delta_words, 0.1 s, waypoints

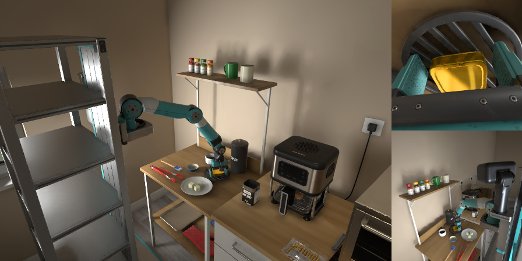R 138 917 1420, 0 100 1, -97 0 -23, 94. Camera 950, -1 39 92, 100 2 0

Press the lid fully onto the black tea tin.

R up 7 tipaway 4 tipleft 1
